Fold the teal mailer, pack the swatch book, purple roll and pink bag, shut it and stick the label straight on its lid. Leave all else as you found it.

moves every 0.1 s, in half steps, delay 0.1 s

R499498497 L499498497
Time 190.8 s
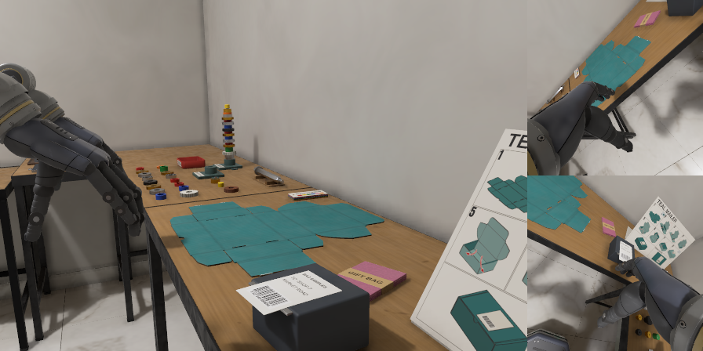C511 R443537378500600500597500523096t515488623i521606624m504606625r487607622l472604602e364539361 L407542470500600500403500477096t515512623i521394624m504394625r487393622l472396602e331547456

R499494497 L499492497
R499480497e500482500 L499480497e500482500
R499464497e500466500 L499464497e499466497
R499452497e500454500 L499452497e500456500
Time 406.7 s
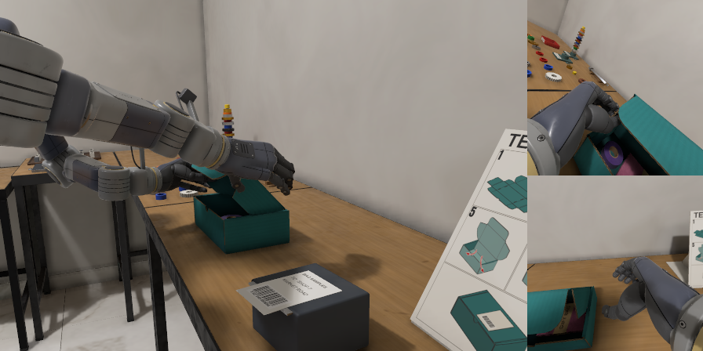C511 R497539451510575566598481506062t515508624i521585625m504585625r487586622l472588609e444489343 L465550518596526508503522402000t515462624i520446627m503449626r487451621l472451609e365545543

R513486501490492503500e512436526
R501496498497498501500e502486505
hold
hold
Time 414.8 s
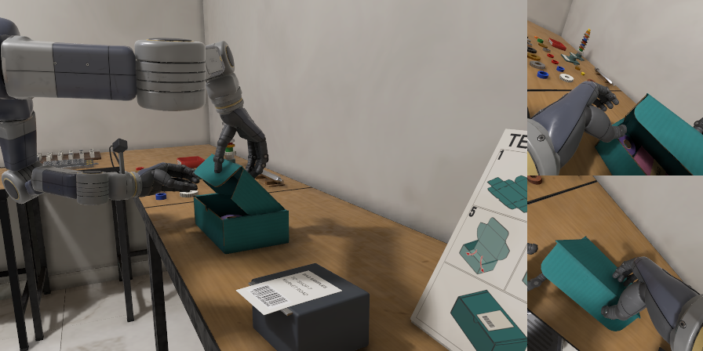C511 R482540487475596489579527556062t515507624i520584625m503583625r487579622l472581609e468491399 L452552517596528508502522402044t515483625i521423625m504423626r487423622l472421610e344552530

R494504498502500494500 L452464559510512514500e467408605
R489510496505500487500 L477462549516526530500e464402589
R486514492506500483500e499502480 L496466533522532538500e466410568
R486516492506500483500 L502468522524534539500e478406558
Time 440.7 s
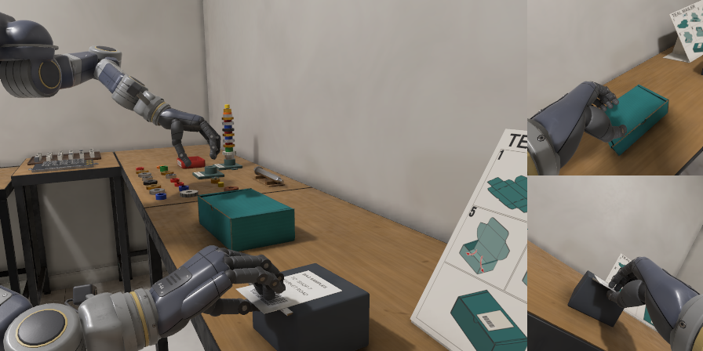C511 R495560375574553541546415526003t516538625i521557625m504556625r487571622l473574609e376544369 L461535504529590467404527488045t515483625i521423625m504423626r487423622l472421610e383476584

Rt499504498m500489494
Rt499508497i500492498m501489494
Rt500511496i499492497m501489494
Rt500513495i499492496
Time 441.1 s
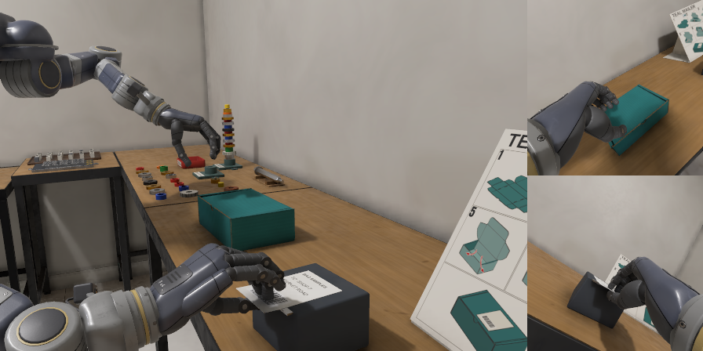C511 R495559375575552541545415526000t516538624i521552625m504553624r487571622l473574609e376544369 L461535505529590467404527488045t515483625i521423625m504423626r487423622l472421610e383477584

Rt499515495i499495497m501490494 Le493530506
Le486562510
Le485574505
Rt496498501i500498500m500498500 Le485580501
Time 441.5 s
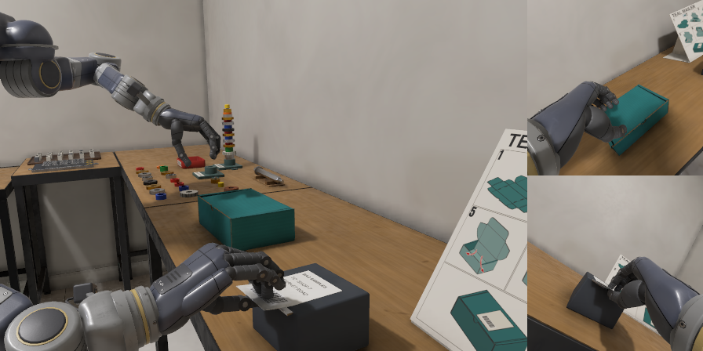C511 R495559375575552541545415526000t516540624i521553624m504553624r487571622l473574609e376544369 L461535505529590467404527488045t515483625i521423625m504423626r487423622l472421610e381483585

Rt495497501i500497499m500497499 Le484582496
Rt495497501i499495498m500496499 Le486578491
Rt495500500i499494497m500495498 Le486578486
Rt496505498i499493497m500494497 Le486582480
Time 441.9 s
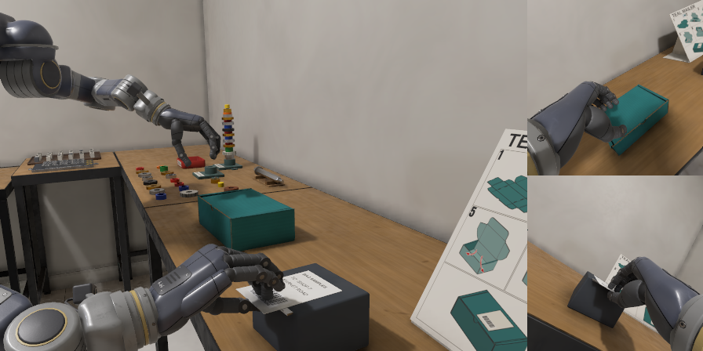C511 R495560375575552541545415526001t514537625i521553625m504554624r487571622l473574609e376544369 L461535504529590467404527488045t515483625i521423625m504423626r487423622l472421610e377500585

Rt497509496m500493496 Le488582474
Le491580469
Rt498504499i501501501m501499499 Le490578464
Rt499505499i502501501m502498499 Le492576459
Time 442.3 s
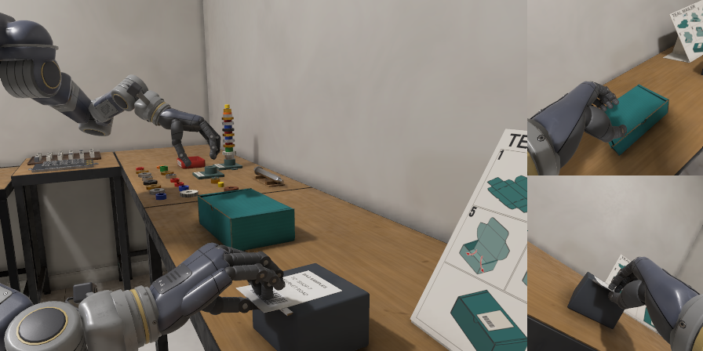C511 R495559375575552541545415526000t512538624i520551624m503553624r487571622l473574609e376544369 L461535505529590467404527488045t515483625i521423625m504423626r487423622l472421610e374518579

Rt500507499i502501501 Le492574452
Rt500509498i501499500m501496498 Le495570447
R498496499t500509497i500497498m500494497 L502500501502504501500e497552456
R496478499i498495498m499492496 L512506509508518501500e505506493
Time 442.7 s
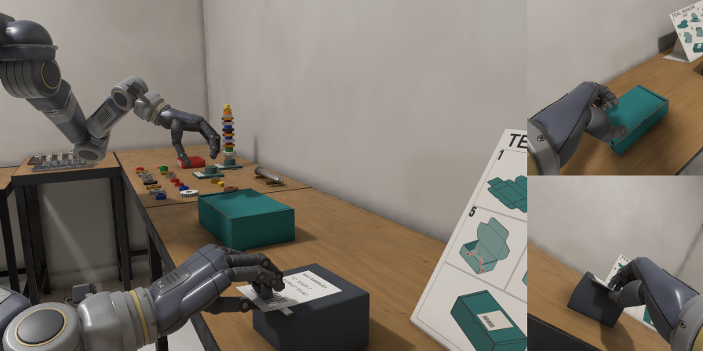C511 R495560375575552541546415526000t513540624i522554625m505555625r487571622l473574609e375544369 L461535504529590467404527488045t515483625i521423625m504423626r487423622l472421610e373534569

R493456497 L523510517516530504500e513466528
R489436494t499498500i499497499m500498499 L527510525518536505500e520448538
R488426493t499497500i499496498e483486472 L526510523518538505500e523448535
R486420492t499497500i499495498m501500500e482484468 L528512523518538503500e529450530
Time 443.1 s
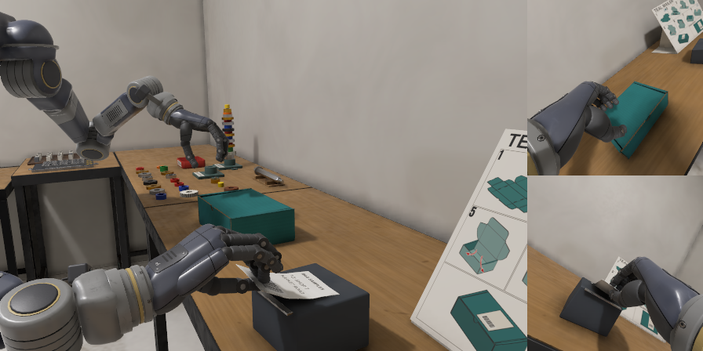C511 R494551374574553541546415526000t512540624i521553625m504552623r487571622l473574609e373544366 L465538508520593471403524509045t515483625i521423625m504423626r487423622l472421610e375530572

R484420492t500499500e484482470 L530512522518538503500
R486428492t501503499i500498499 L529512524518538505500
R487444495t503506498i502501500 L528512521518540505500
R492472499t504510497i502504501m499500500 L528514521520540503500
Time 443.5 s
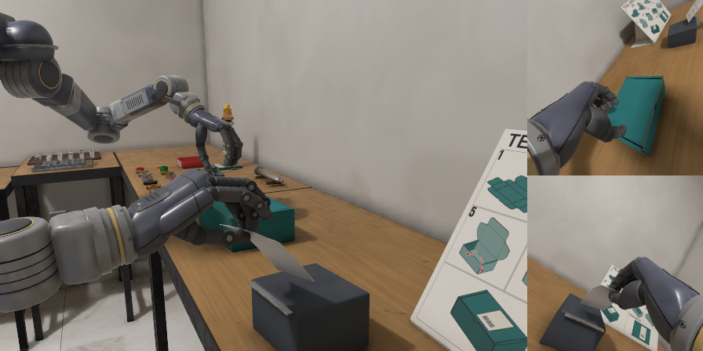C511 R492535373574553541546415526000t512537624i520549623m505552623r487571622l473574609e369540360 L471541513509597480410517539045t515483625i521423625m504423626r487423622l472421610e382520577

Rt504512497i503505502 L528514521520540503500
Rt504513497i501504502m498499500 L528512521518538503500
R498498499t503511498i499499501 L526512521518538503500
Rt501507499i497493499m500496499 L523512519518534505500
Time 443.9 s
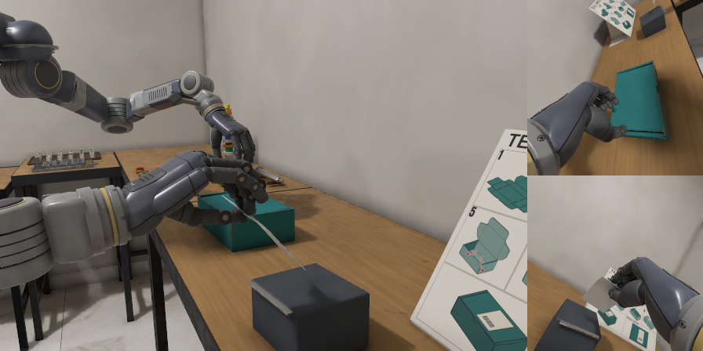C511 R491532372574553541546415526000t515543623i523557626m503554624r487571622l473574609e368539359 L477544519502600492425507566045t515483625i521423625m504423626r487423622l472421610e392513576

Rt500502499i497490496m502494497 L518508515514526503500
L508504507506514500500
hold
hold
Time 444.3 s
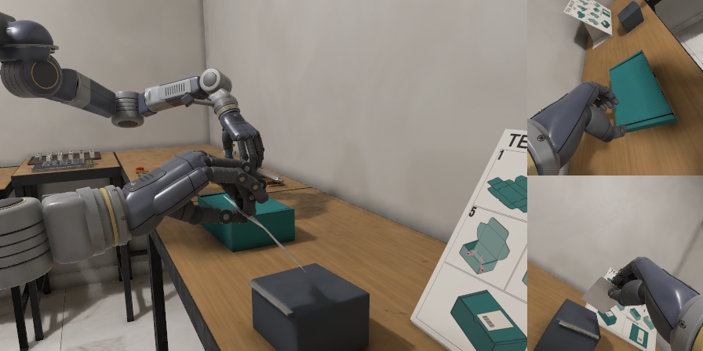C511 R491531372574553541546415526000t515542624i520554625m504552624r487571622l473574609e368539359 L482546522499600501440498580045t515483625i521423625m504423626r487423622l472421610e399510574

L497498501
R498500510
R494500538
R490500571
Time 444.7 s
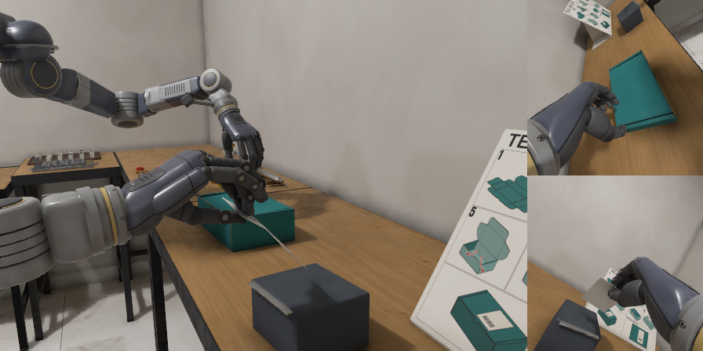C511 R491531373574553541546415526000t515541624i520553625m504551624r487571622l473574609e368539359 L481546522499600501440498580045t515483625i521423625m504423626r487423622l472421610e399510574

R487498596500502500500e481520516
R485498612e481518516
R484498616500502500500e487516517
R485500614e495512513
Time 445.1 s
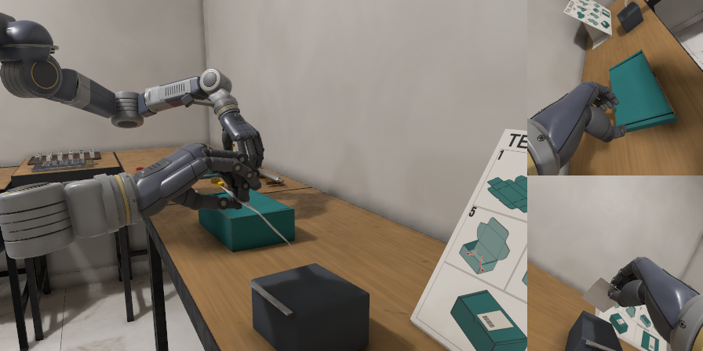C511 R488532393575553540547415525000t515541624i520553625m504551624r487571622l473574609e364544363 L481546522499600501440498580045t515483625i521423625m504423626r487423622l472421610e399510574

R485500614500502500500e503502503
R486500615e516484485
R486496617501502498500
R486496617e578404431
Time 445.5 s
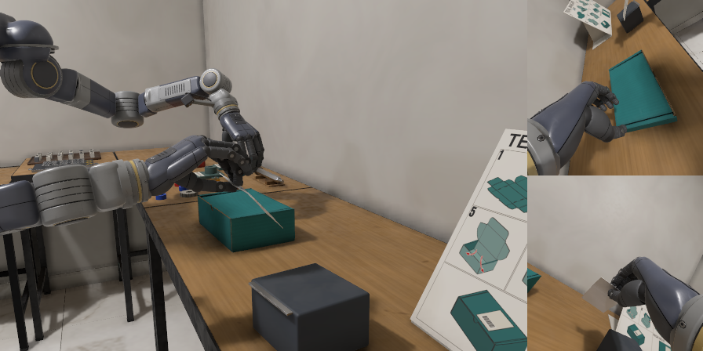C511 R486532415575553539547415525000t515541624i520553625m504551624r487571622l473574609e365544363 L481546522499600501440498580045t515483625i521423625m504423626r487423622l472421610e399510574

R485498614e598404456
R486502610500502500500e593444503
R485502612500504500500e585478536
R485500614e579496556
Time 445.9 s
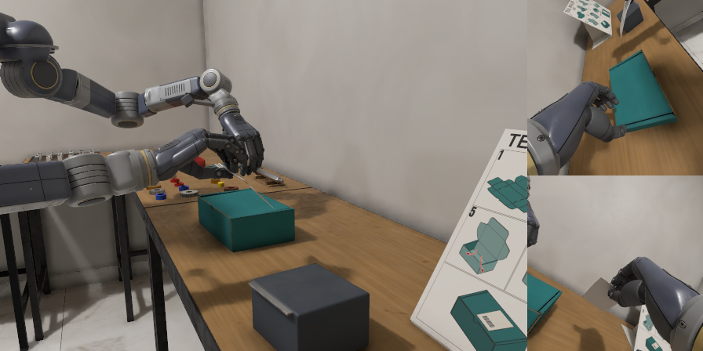C511 R482532440575553539547415524000t515541624i520553625m504551624r487571622l473574609e383527355 L481546522499600501440498580045t515483625i521423625m504423626r487423622l472421610e399510574

R485500614500502500500
R485498612500502500500
R485498612500502500500
R487500613500502500500
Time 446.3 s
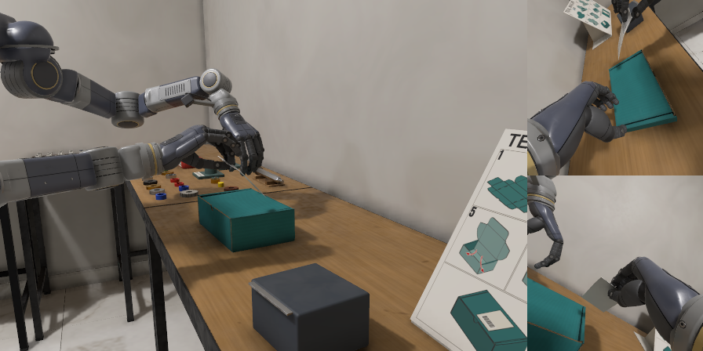C511 R479532466576553538548415523000t515541624i520553625m504551624r487571622l473574609e399527369 L481546523499600501440498580045t515483625i521423625m504423626r487423622l472421610e399510574

R490502610500502500500e548502599
R501506599501502498500e539496594
R522510566
R532514534
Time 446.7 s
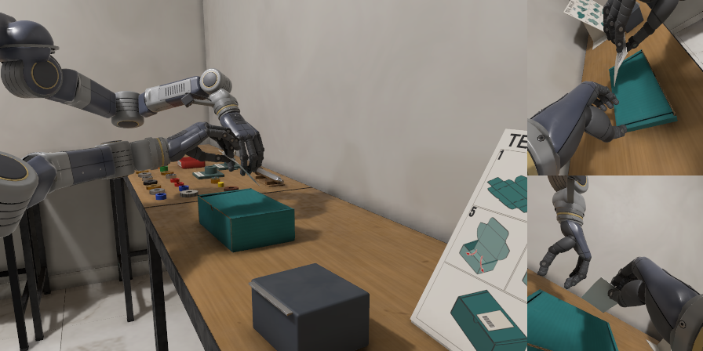C511 R477533490576553536548415523000t515541624i520553625m504551624r487571622l473574609e409528391 L481546523499600501440498580045t515483625i521423625m504423626r487423622l472421610e399510574

R522508510
hold
hold
hold
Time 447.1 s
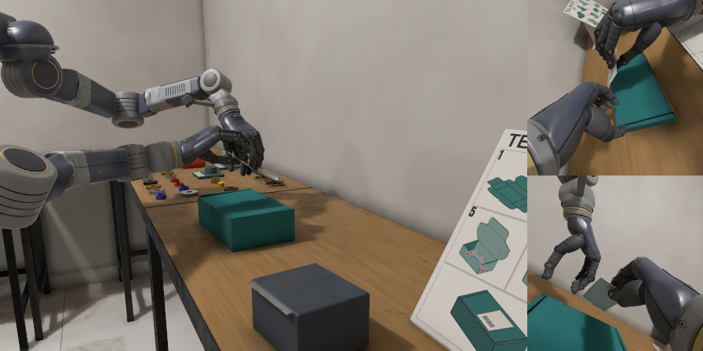C511 R483535497577553536548415522000t515541624i520553625m504551624r487571622l473574609e411527396 L482546522499600501440498580045t515483625i521423625m504423626r487423622l472421610e399510574

hold
hold
R497498497
hold
hold
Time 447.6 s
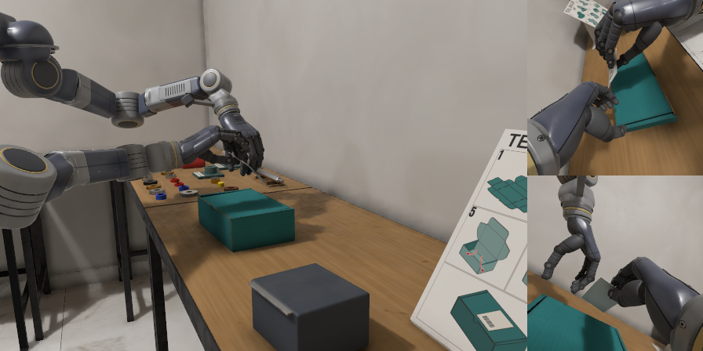C511 R482535497577553536548415522000t515541624i520553625m504551624r487571622l473574609e411527396 L481546523499600501440498580045t515483625i521423625m504423626r487423622l472421610e399510574

R497516497500494500500
R495534496500490500500
R492538493500490500500
R486536491500492500500
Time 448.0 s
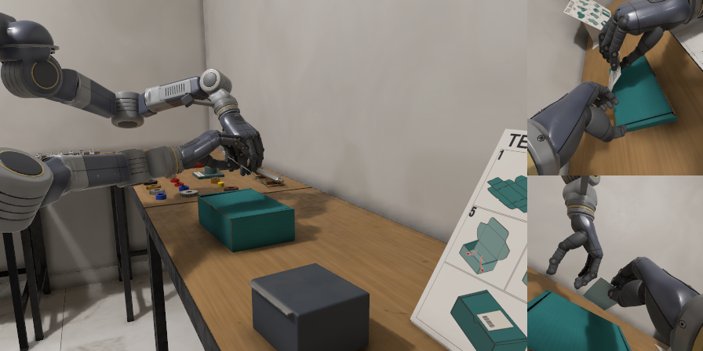C511 R482538497576553538547415524000t515541624i520553625m504551624r487571622l473574609e410528395 L481546523499600501440498580045t515483625i521423625m504423626r487423622l472421610e399510574

R481532488
R479532488e487512489
R478530490
R481532488
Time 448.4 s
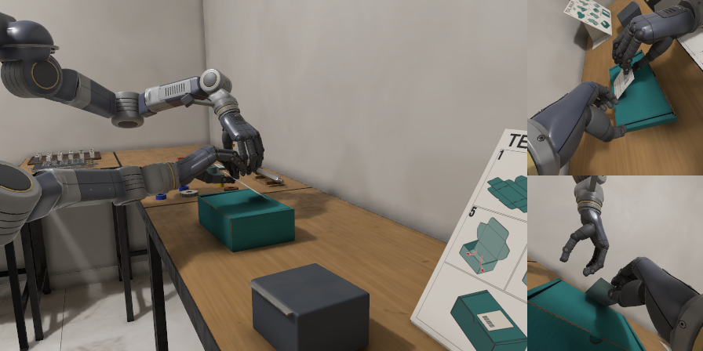C511 R479547495574553542546415526000t515541624i520553625m504551623r487571622l473574609e407532392 L481546523499600501440498580045t515483625i521423625m504423626r487423622l472421610e399510574

R484532492
R489528494
R493516495
hold
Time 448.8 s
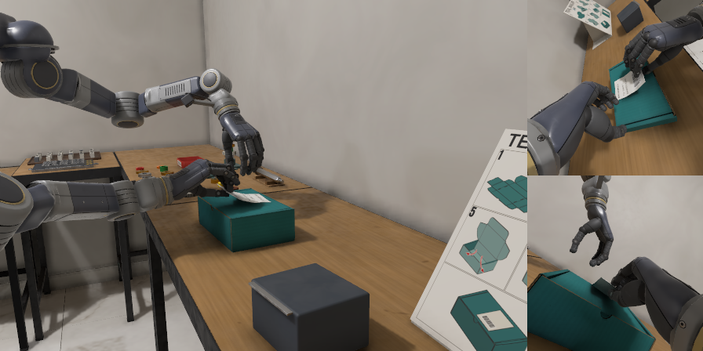C511 R476553494574553542546415526000t515541624i520553625m504551623r487571622l473574609e403535391 L481546523499600501440498580045t515483625i521423625m504423626r487423622l472421610e399510574

hold
hold
R503492497500494500500
R506488496500490500500
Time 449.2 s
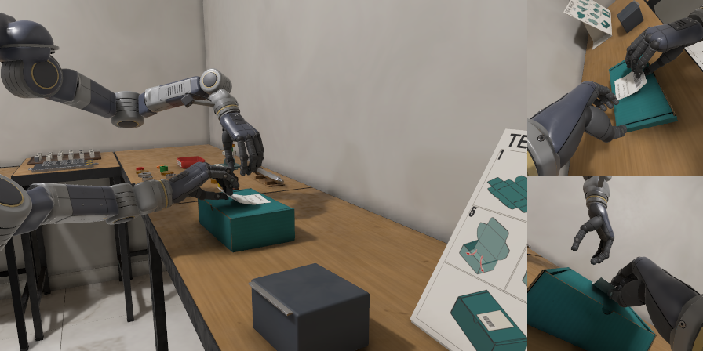C511 R475555493574553541546415526000t515541624i520553625m504551623r487571622l473574609e403535391 L481546523499600501440498580045t515483625i521423625m504423626r487423622l472421610e399510574

R504496495500490500500
R501506496500490500500
R501506496
hold
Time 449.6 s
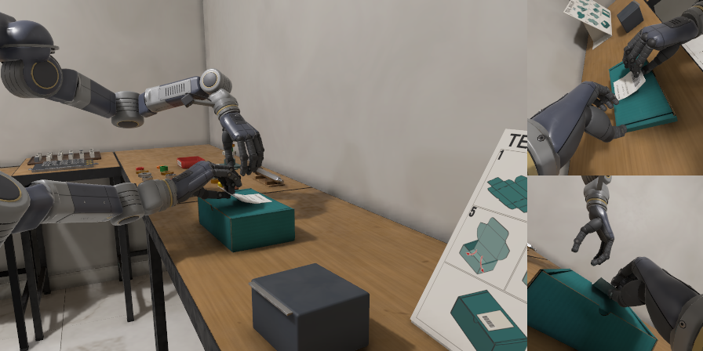C511 R476554493571553546545415529000t515541624i520553625m504551623r487571622l473574609e404533388 L481546523499600501440498580045t515483625i521423625m504423626r487423622l472421610e399510574

hold
L508502473e521492491
L520506448
L529508436
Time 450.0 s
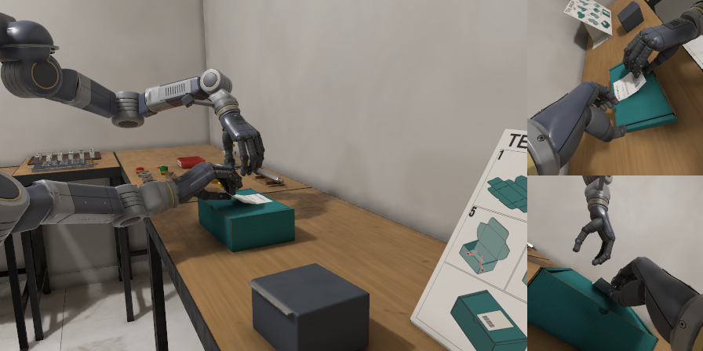C511 R477555493570553547544415530000t515541624i520553625m504551623r487571622l473574609e404533388 L482546522499600501439498580045t515483625i521423625m504423626r487423622l472421610e401509574

L529510436
L527510435
L525514441
L516524457e526502476
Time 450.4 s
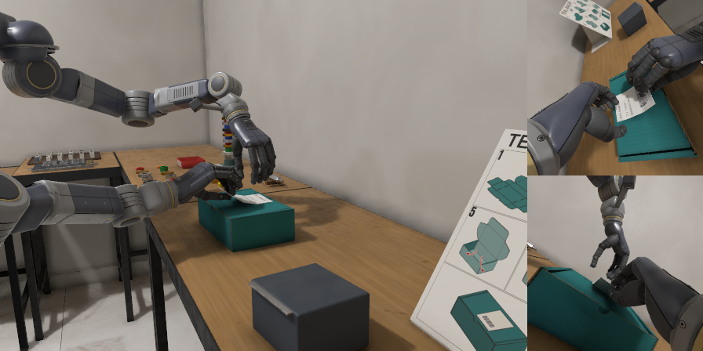C511 R477555493570553547544415530000t515541624i520553625m504551623r487571622l473574609e404533388 L489549507498600501440498580045t515483625i521423625m504423626r487423622l472421610e410509567

L507534477
L503534493
L499528497
L497522497
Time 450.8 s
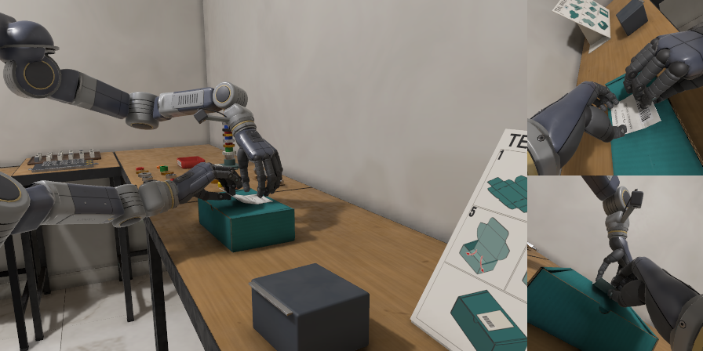C511 R477555493570553547544415530000t515541624i520553625m504551623r487571622l473574609e404533388 L492555501498600501440498580045t515483625i521423625m504423626r487423622l472421610e414511563

L496516499
L496514500
hold
Lm500498501
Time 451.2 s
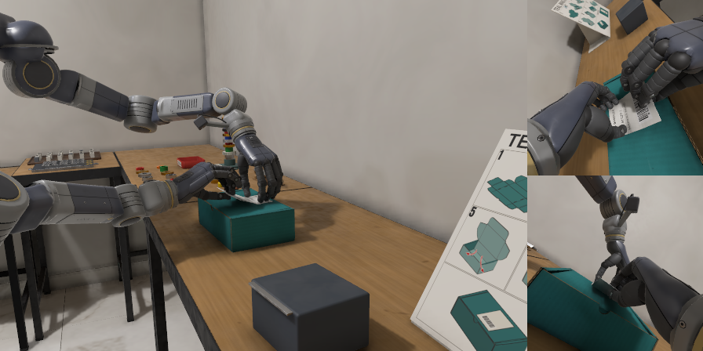C511 R477554493570553547544415530000t515541624i520553624m504551623r487571622l473574609e404533388 L492558501500600500439500580044t515483625i521423625m504424625r487423622l472421610e413513563

hold
Rt499499500i500496499m500501500
Ri500499500m500501500
Rt500499500i500501500r500501500l500501500 Lm501497502
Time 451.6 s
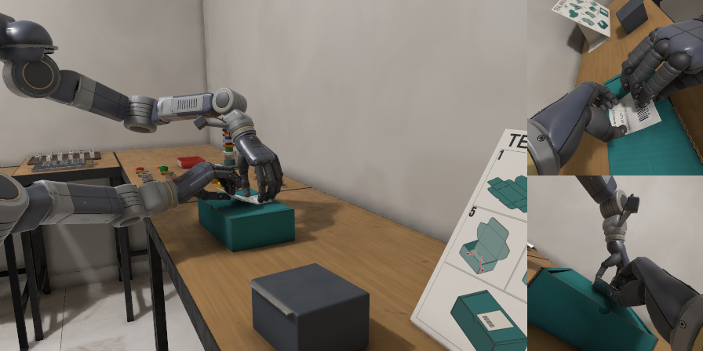C511 R477555493570553547544415530000t515541624i520553624m504551623r487571622l473574609e404533388 L492558501500600500439500580044t515483625i521424625m504424625r487423622l472421610e413513563

Rt500499500i500503500m500502500r500503500l500503500
Rt500498500i500504500m500503500r500504500l500504500
Rt500496500i500505500m500505500r500505500l500505500 Li499499501m500496502
Rt500487499i500512500m500512501r500510500l500508500
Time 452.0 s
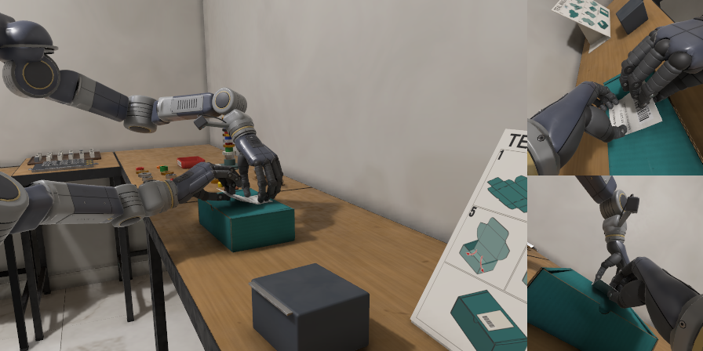C511 R477554493570553547544415530001t515538625i520555624m504554623r487574622l473577609e404533388 L492558501500600500439500580044t515483625i521424625m504425625r487423622l472421610e413513563

Rt500486500i501510501m500511502r500506500l500505500
Rt499487499r500501500l500502500 Li499499500
Rt499492499m500503501r500495500l500497500 Lm500495502
Ri500501500r500494500l500495500 Lt499500500
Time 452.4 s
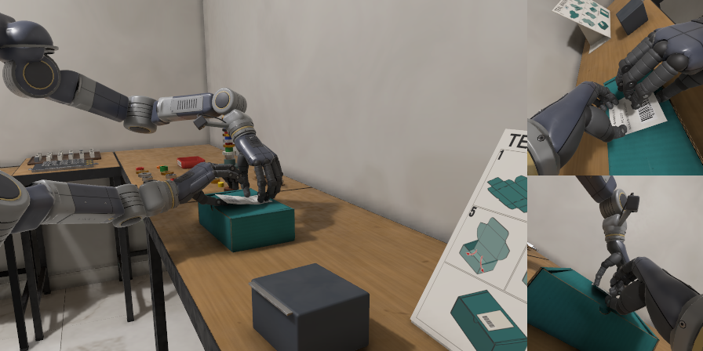C511 R477555493570553547544415530026t516525624i521566625m504566625r487581622l472583609e404533388 L492558501500600500439500580044t516483625i521424626m504425625r487423622l472421610e413513563

Rm500501500r500493500l500494500 Lt499500499
R494500498t499498500r500493500l500494500e503494497 Lt498500499
R486500492t499498501r500493500l500494500 Lm501494502
R476500489t499499501l500494500
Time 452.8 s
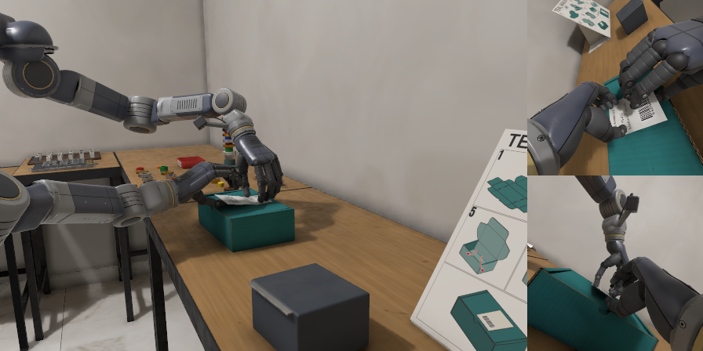C511 R477554493571553547544415530029t515523623i521567625m504567625r487574622l472577609e405533388 L492558500500600500439500580044t515483624i521423626m504425625r487423622l472421610e413513563

R470500489 Lt500500501m500493502
R473502487t501500501 Lt501500501
R475504488t501501501 Li500500499
R475502486 Lm500493502
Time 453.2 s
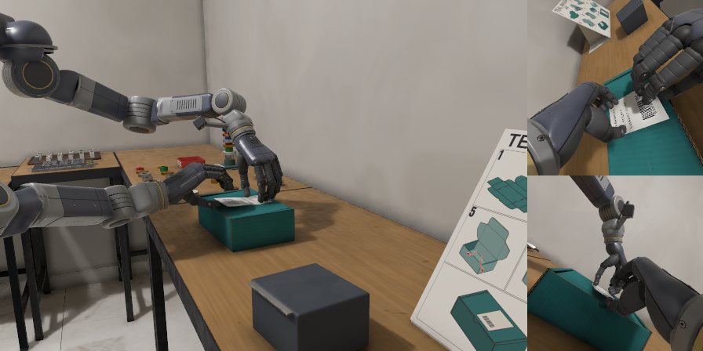C511 R472554490570553547544415530027t514524624i521567625m504567625r487568622l472570609e402534385 L492558500500600500440500580044t514483624i521423626m504424625r487423622l472421610e413513563

R468498482 Li501501500
R459494474e478502468
R463492469t500500499e479498464
R468492471 Lm499493502
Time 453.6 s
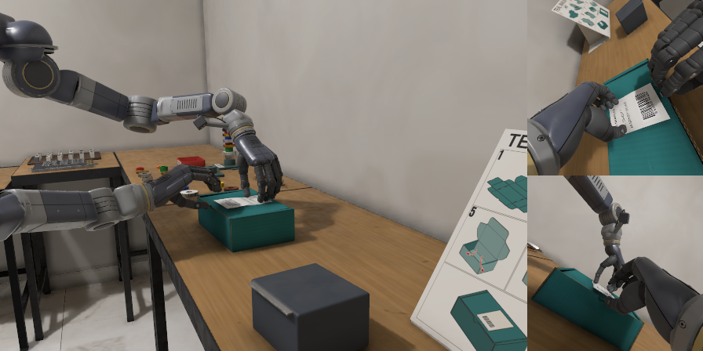C511 R466554487571553547544415530027t515525625i521567625m504567625r487568622l472570609e398536380 L492558501500600500440500580044t515483625i521423625m505424625r487423622l472421610e413513563

R483496483t500501500
R496498494 Lt501501500m499492503
Lm499492503
Li499500500
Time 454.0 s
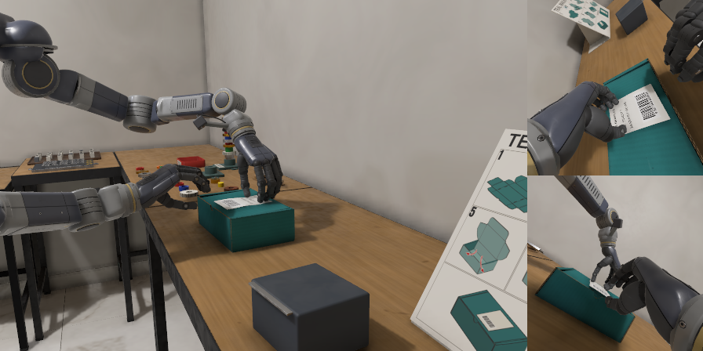C511 R461553482570553547544415530026t515526625i521567625m504567625r487568622l472570609e395536375 L492558500500600500440500580044t515483625i521423625m504424625r487423622l472421610e413513563

hold
Lm499491503
hold
R502502501 Lm499491503
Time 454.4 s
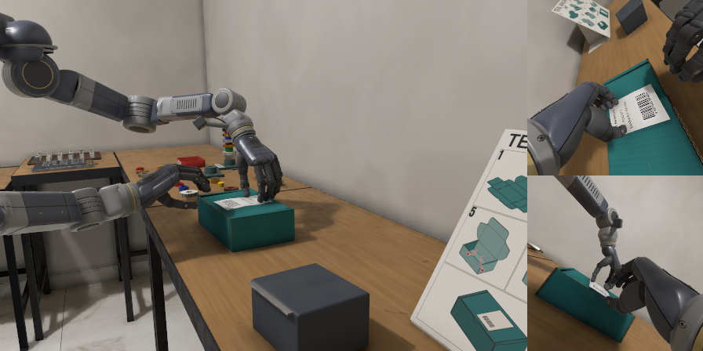C511 R461553482570553547544415530026t515526625i521567625m504567625r487568622l472570609e395536375 L492558500500600500440500580044t515483624i520423625m504424625r487423622l472421610e413513563

hold
L499512502503498503500i501500501
hold
Lm499490503
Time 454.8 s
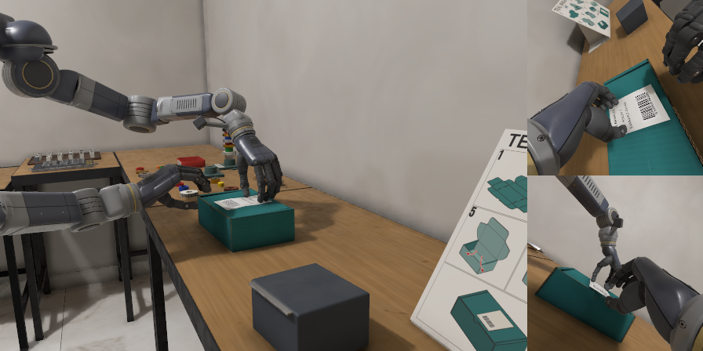C511 R461553482570553547544415530026t515526625i521567625m504567625r487568622l472570609e395536375 L492558500500600500439500579045t515483624i521423625m504424625r487423622l472421610e413513563

L499514502499500502500
L499512502496500500500t499500500
L497510503496500499500i500500499
hold
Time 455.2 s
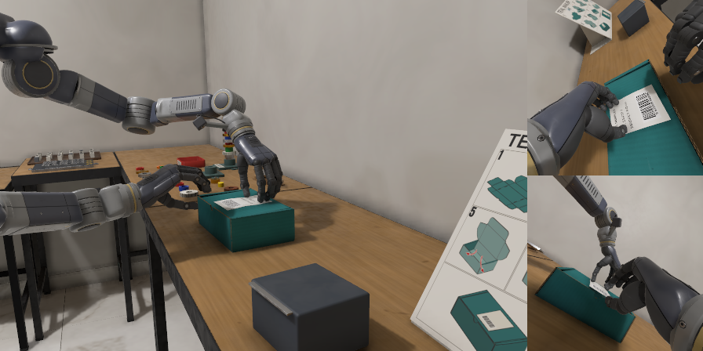C511 R461553483570553547544415530026t515526625i521567625m504567625r487568622l472570609e395536375 L492558501501600498439503579046t516483624i521423626m504422626r487423622l472421610e412514563

L497512501501502503500t499500500
L498512499501508503500m500495501
L498512499499510502500t498500500m500496501
L498512499499512502500
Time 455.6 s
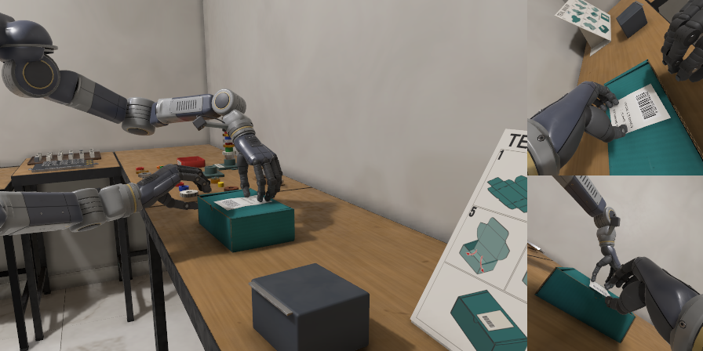C511 R461553483570553547544415530026t515526625i521567625m504567625r487568622l472570609e395536375 L492558501502600497442503581046t517483624i521424625m503420626r487423622l472421610e412515563

L498512499501510503500m501497501
Lt497500500m501498500
Lt497500500m501499500
Lt496499500
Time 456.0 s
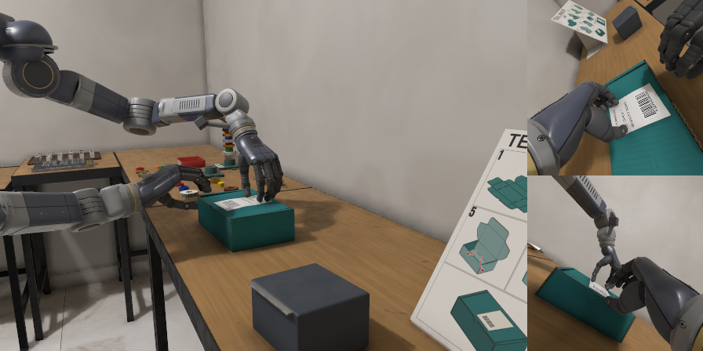C511 R461553483570553547544415530026t515526625i521567625m504567625r487568622l472570609e395536375 L492558501501600497445503584046t516484624i521424625m503420626r487423622l472421610e413515562

Lm501500500
L497512501502502501500t499496499i500501500m501501499
L497512501504506501500t499492499i500503500m500503499
L497510501502508501500t500492499
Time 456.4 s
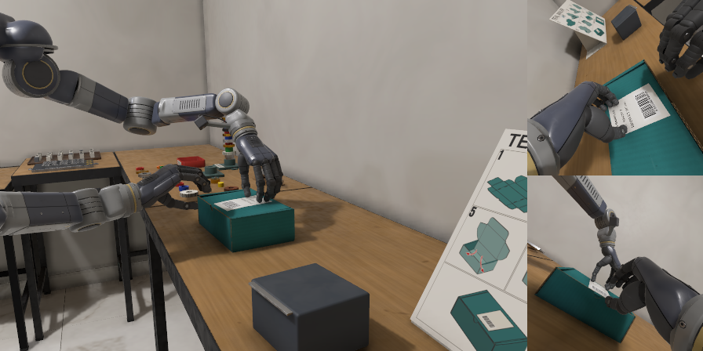C511 R461553482570553547544415530026t515526625i521567625m504567625r487568622l472570609e395536375 L492558501501600498446502584046t516483624i521424625m504420625r487423622l472421610e413514562

L497510501500508500500i500503500
L497510501499510502500i500501500m500503500
L497510501499510502500t499498500i500499500
L498510499500508500500t499500500i500498500
